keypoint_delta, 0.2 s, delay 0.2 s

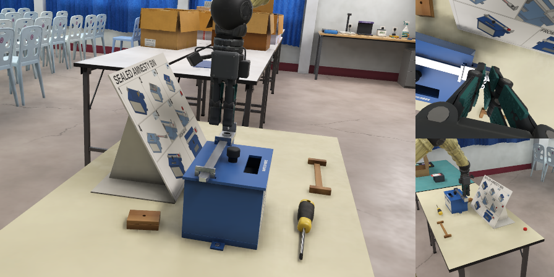R 49 251 950, -1 100 0, 20 0 98, 10. Camera 425, 2 30 95, 100 -7 0

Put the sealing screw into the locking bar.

R500502501502500509498500490
